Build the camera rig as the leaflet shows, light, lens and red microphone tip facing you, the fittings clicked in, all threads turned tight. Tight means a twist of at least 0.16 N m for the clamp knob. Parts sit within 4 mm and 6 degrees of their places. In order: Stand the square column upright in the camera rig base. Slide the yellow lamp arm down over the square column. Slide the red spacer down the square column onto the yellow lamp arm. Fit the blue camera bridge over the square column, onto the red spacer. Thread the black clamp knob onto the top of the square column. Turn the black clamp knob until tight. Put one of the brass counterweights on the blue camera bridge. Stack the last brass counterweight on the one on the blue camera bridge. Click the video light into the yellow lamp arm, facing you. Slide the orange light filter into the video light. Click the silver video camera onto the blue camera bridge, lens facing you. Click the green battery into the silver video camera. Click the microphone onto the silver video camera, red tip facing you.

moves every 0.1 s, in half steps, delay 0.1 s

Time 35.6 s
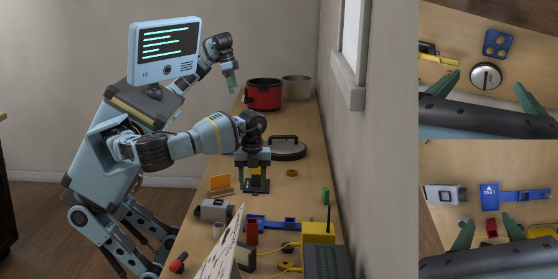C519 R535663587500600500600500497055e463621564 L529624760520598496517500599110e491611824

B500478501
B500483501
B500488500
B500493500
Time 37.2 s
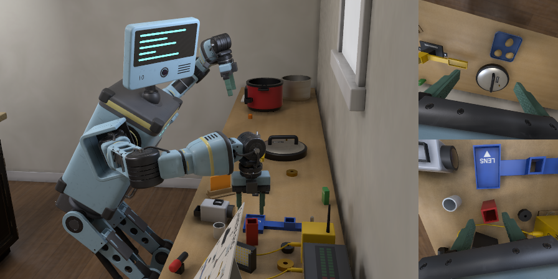C519 R532674567500600500600500500055e457626549 L527624750520598496516500599110e488611812

R500500500
hold
R500502500
R504516499499502499500
R507532496499504499500
R506542494500504500500
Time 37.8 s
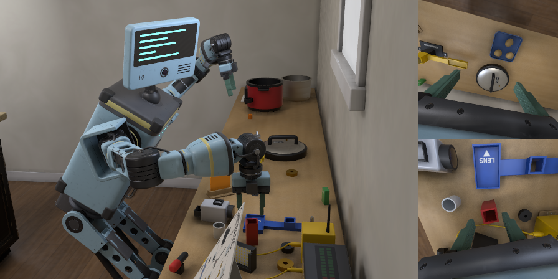C519 R532675567500600500600500500055e457627549 L527624750520598496516500599110e488611812

R503546497e499510499
R500536500
R499524501
R500512500
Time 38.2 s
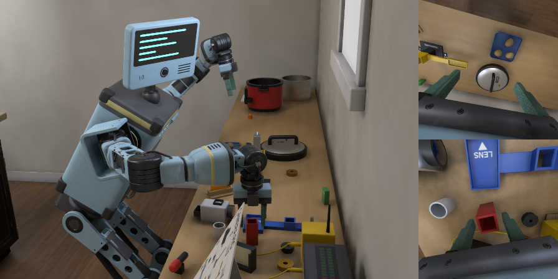C519 R533685566500600500600500498055e458629549 L527624750520598496516500599110e488611812

hold
R500500500
R500500500500500500469
hold
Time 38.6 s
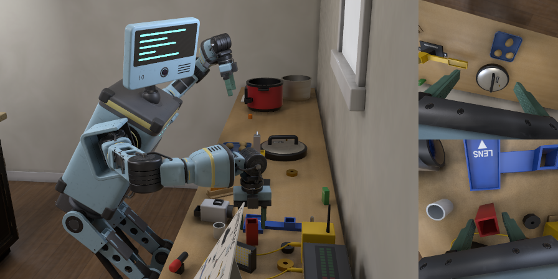C519 R533686566500600500600500498055e458630549 L527624750520598496516500599110e488611812

hold
hold
hold
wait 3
R500484500
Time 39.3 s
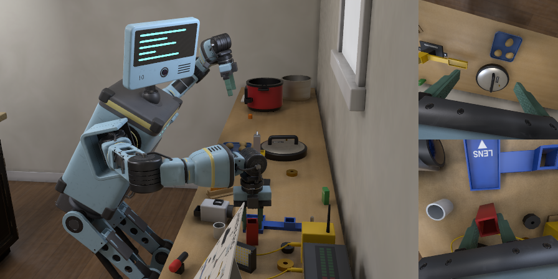C519 R533686566500600500600500498035e458630549 L527624750520598496516500599110e488611812

R500466506
R503448528
R506436554500502500500
R511432579500504500500e531466523
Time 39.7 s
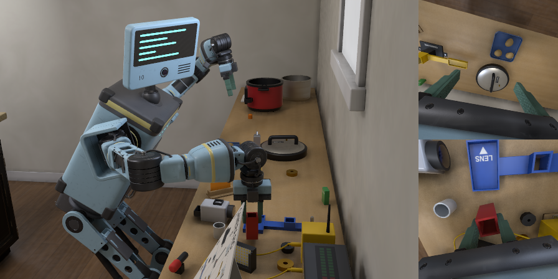C519 R534680568500600500600500498035e458628549 L527624750520598496516500599110e488611812

R511434596500504500500e538460530
R513438603500504500500e545460537
R514440605500504500500
R513440606500504500500
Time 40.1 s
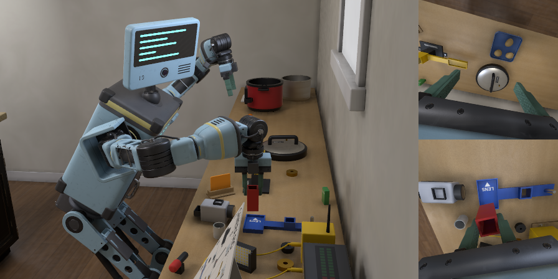C519 R536666588500600500600500495035e466620555 L527624750520598496516500599110e488611812

R511440605500504500500
R514438605500504500500e547454561
R514438605500504500500
R513436603500504500500
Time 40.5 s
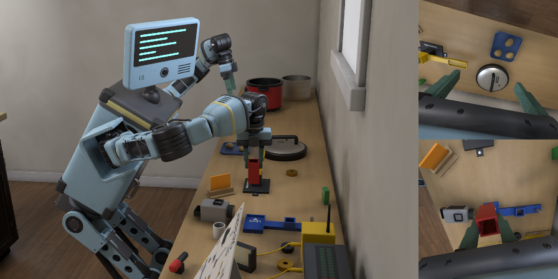C519 R539654609500600500600500492035e477611567 L527624750520598496516500599110e488611812

R513436600500504500500
R514434602500504500500
R514434602500504500500e531460591
R513434603501504499500e524458595
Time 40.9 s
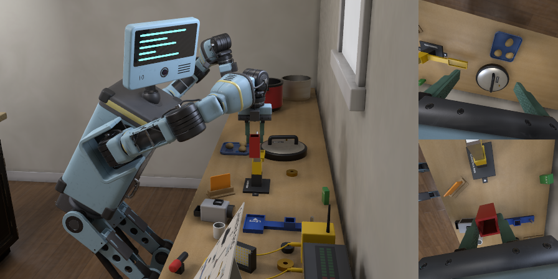C519 R542640631500600499599500489035e486603584 L527624750520598496516500599110e488611812

R513436600501504499500e518462600
R511442593500504500500
R511454585500504500500
R510478566
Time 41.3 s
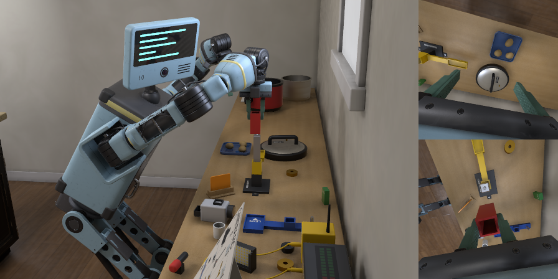C519 R545624656500600500599500485035e491595606 L527625750520598497516500599110e488611812

R506502545
R503516523
R503520506
R501516499
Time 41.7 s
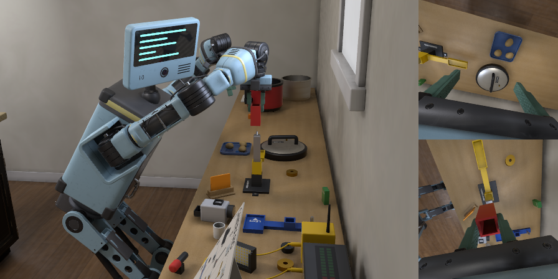C519 R546623667500600500599500484035e493595617 L527624750520598496516500599110e488611812

R499508499
hold
R500500500
hold
